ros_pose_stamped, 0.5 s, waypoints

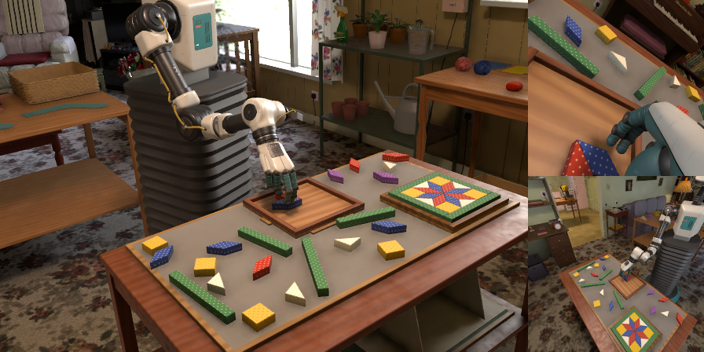R 584 -292 59, 0 0 -100, 86 -51 0, 35, tips 15 22 124, 24 72 125, 7 71 125, -10 40 62, -22 40 56. Base. Camera 1291 -1285 656, -56 72 -41, 80 59 -5
pose: {position: {x: 0.5844, y: -0.2915, z: 0.0594}, orientation: {x: -0.869, y: -0.495, z: -0.001, w: 0.001}}
gripper: {position: 0.0347}
thumb: {thumb_x: 0.0151, thumb_y: 0.0219, thumb_z: 0.1243}
index: {index_x: 0.0240, index_y: 0.0719, index_z: 0.1253}
middle: {middle_x: 0.0065, middle_y: 0.0712, middle_z: 0.1252}
ring: {ring_x: -0.0102, ring_y: 0.0402, ring_z: 0.0620}
little: {little_x: -0.0221, little_y: 0.0399, little_z: 0.0563}
base: {forward: 0.0000, left: 0.0000, turn_left: 0.000}

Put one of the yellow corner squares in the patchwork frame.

pose: {position: {x: 0.5683, y: -0.3255, z: 0.0702}, orientation: {x: -0.900, y: -0.436, z: -0.002, w: -0.002}}
gripper: {position: 0.0547}
thumb: {thumb_x: 0.0151, thumb_y: 0.0119, thumb_z: 0.1243}
index: {index_x: 0.0239, index_y: 0.0820, index_z: 0.1253}
middle: {middle_x: 0.0065, middle_y: 0.0815, middle_z: 0.1251}
ring: {ring_x: -0.0102, ring_y: 0.0402, ring_z: 0.0650}
little: {little_x: -0.0217, little_y: 0.0399, little_z: 0.0584}
base: {forward: -0.0001, left: 0.0001, turn_left: 0.000}
